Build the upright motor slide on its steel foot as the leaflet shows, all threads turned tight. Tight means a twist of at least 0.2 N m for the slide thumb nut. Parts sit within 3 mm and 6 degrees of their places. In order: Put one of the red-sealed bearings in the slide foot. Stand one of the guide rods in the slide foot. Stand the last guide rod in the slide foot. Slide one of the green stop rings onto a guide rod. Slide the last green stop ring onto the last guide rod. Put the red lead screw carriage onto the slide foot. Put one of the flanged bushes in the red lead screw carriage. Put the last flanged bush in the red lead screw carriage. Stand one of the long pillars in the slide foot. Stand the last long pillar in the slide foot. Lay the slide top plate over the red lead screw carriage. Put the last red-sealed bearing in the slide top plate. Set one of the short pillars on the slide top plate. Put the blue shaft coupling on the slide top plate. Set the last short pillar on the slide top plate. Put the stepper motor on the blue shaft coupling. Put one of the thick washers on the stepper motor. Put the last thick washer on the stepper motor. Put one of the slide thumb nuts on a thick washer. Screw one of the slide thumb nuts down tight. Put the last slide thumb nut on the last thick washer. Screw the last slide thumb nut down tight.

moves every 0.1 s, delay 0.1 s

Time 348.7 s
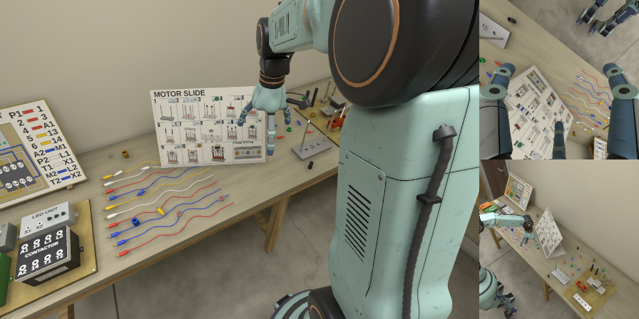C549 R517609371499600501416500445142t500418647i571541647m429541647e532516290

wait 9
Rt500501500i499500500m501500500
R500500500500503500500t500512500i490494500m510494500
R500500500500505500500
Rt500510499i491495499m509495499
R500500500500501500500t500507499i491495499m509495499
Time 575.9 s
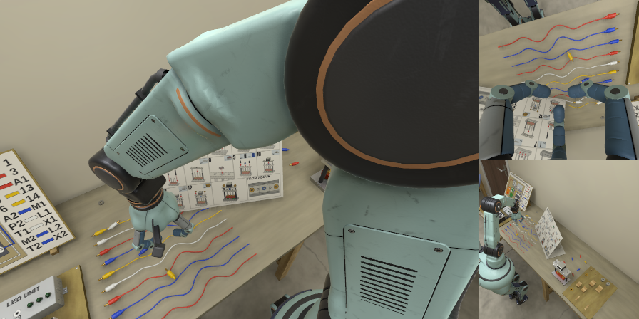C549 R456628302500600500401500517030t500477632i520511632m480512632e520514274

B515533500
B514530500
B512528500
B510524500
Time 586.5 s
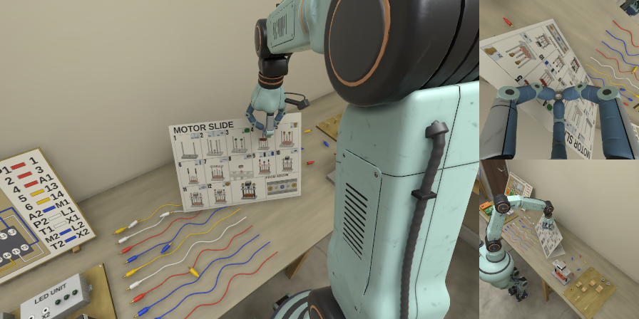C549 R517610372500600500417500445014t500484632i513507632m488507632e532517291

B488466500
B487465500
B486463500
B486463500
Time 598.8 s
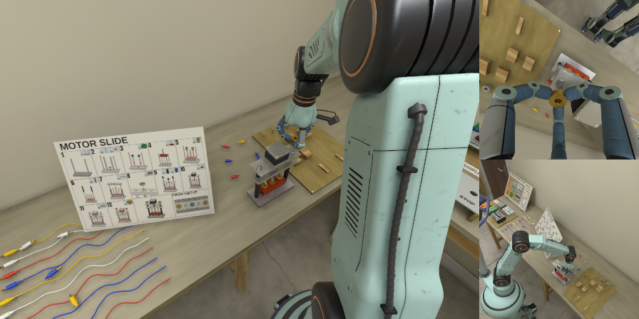C549 R540625376500600500417500445019t500480632i515509632m485507632e537520300

hold
R500500500
R500500500500501500500
hold
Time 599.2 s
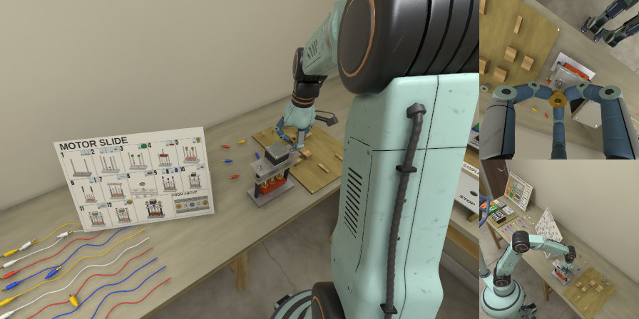C549 R540626376500600500417500445019t500480632i515508632m486508632e537521300

hold
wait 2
R500507499
R500513498
R499513499
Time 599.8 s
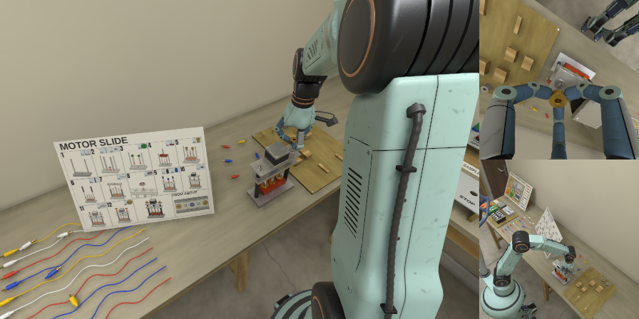C549 R540627376500600500416500445019t500480632i515508632m486508632e537521301

R499510500
R500508500
R501506499
hold
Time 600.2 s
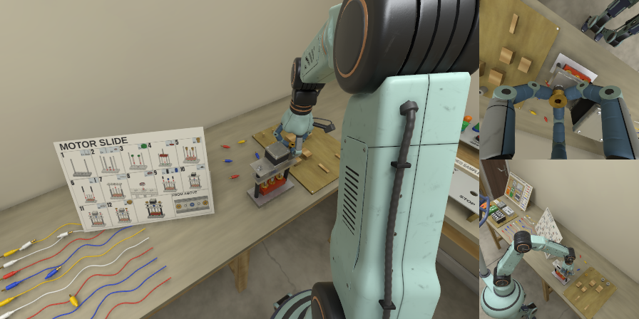C549 R540631375500600500416500445019t500480631i515508632m486508632e537522303

hold
R499503500t500507496i490494494m510495494
Rt500502498i496498498m504498498
Rt500499500i501500500m499500500
Rt500497500i502502500m497502500
Rt500496500i503502500m497502500
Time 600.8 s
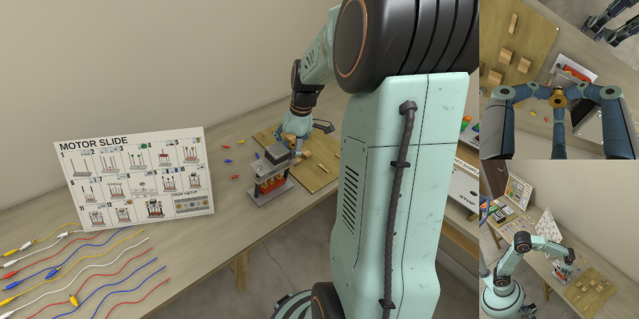C549 R540632375500600500416500445021t500479631i516508632m486508631e537522303

hold
Rt500499500
Rt500501501i502502501m497502501
R501498500m497502501
R501490501m497502501
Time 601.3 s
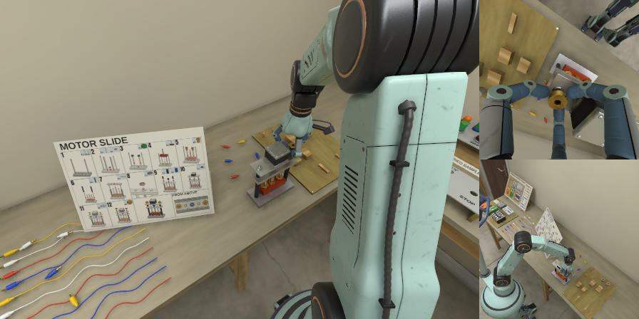C549 R540633375500600500416500445028t500476632i519510632m482510632e537522303

R501482501
R501479500
R501480500
R501488500
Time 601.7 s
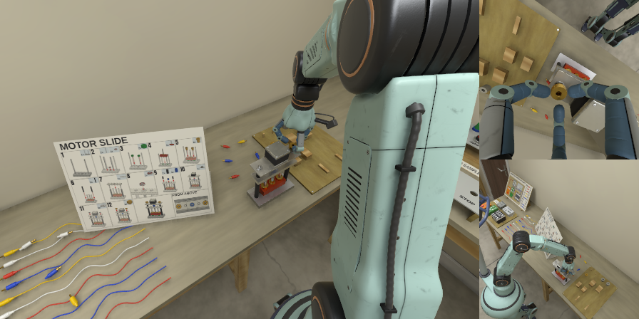C549 R540626375500600500416500445031t500476632i520512633m480512632e537521300

R501496500
hold
hold
hold
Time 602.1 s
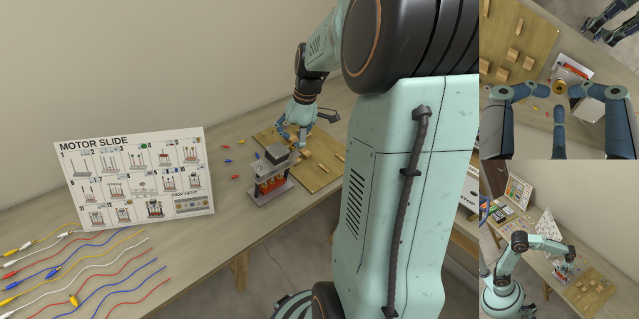C549 R541623375500600500416500445031t500476632i520512633m480512633e537520299

Rt500511505i493496502m507496502
Rt500510506
Rt500511504i493496502m507496502
Rt500513500i492496502m508496502
Ri492496501m508496501
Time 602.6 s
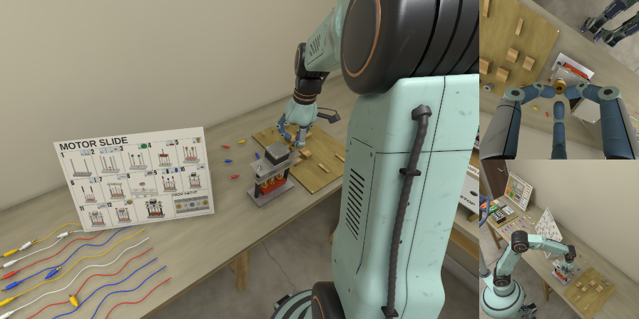C549 R540623375500600500416500445015t500486638i514508635m485508635e537520299

Rt500506500i492496501m508496501
Rt500501502i492495501m508495501
Ri494496501m506496501
Rt500501501i497498502m503498502
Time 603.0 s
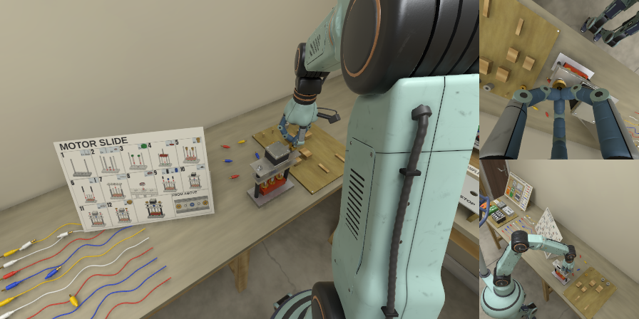C549 R540623375500600500416500445000t500494639i508505638m492505638e537520299

Rt500501500i499500503m501500503
Rt500501500i500500503m500500503
Rt500499502i501501504m499501504
R500501500t500495505i502501504m498501504
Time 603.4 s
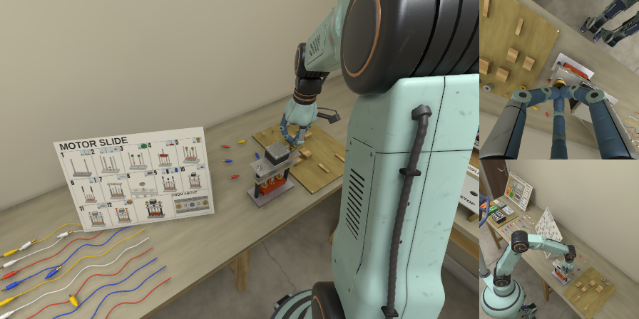C549 R540623375500600500416500445001t500493642i508505643m492504643e537520299

R499508500
R499514500500503500500
R500511500500521500500
R500511500500541500500i501502501m499502501
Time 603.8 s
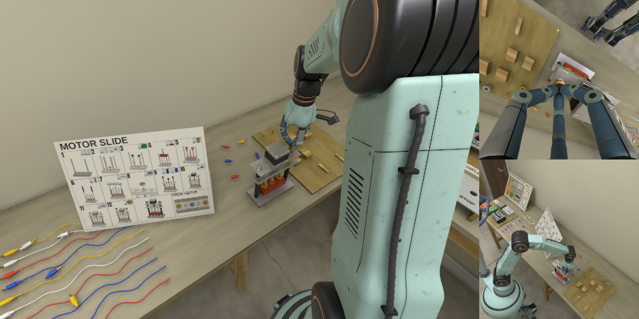C548 R540624376500600500415500447006t500489646i510505646m491505646e537520300

R500511500500551500500t500500502m498503502
R500511500499553500500i502503502
R500511500499554500500i502504503m497504503
R499511500499553500500t500497502m496503503
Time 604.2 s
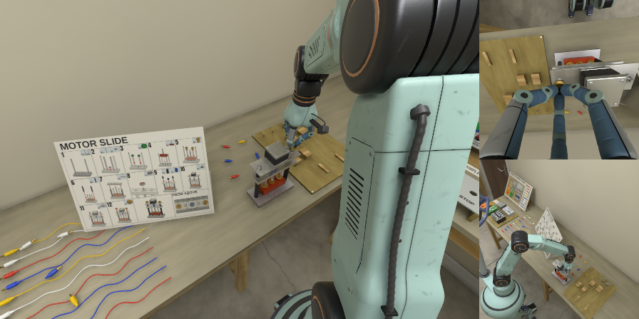C548 R540624376500600501401500513006t500490646i510506646m491506646e537520300

R499511500500553500500t500495502m495502503
R499512501500552500500
R499512501500552500500
R499511501499553500500
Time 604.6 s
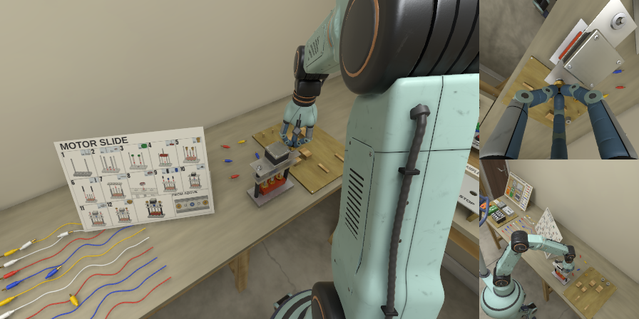C548 R541624376501600501439500579006t500489647i510506646m490505647e537520300

R499511500499553500500
R499511500500553500500
R499511500500553500500
R499511501500553500500
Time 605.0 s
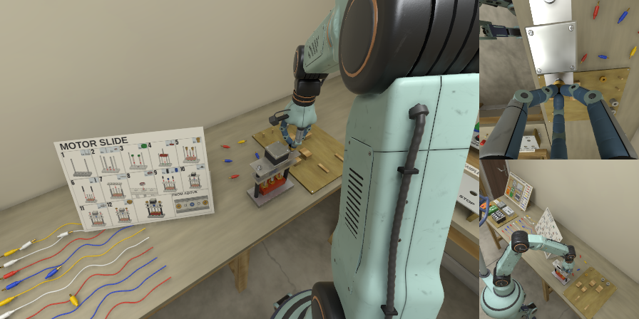C548 R540624376501600500513500599006t500489647i509505646m490505647e537520300

R499511501500553500500
R499511501500553500500
R499511501500553500500
R499511501500553500500
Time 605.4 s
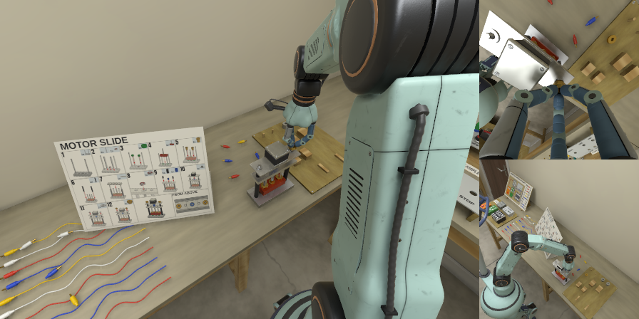C548 R540624376500600500580500560006t500489647i509506646m490505647e537520300

R499511501500553500500t500498500i502500500m500501500
R500511501500553500500t500497500i503500500
R500511501500553500500i504500500m499502500
R500510501500552500500t500496502i504501502
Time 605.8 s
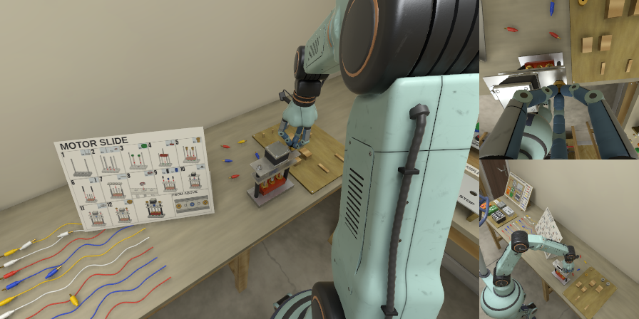C548 R540624376500600501599500486006t500489646i510506646m490506646e537520300

R500510501499553500500t500496503i504501503m498502503
R500510501499553500500t500496504i503501504
R500510501500553499500
R500510501500550499500
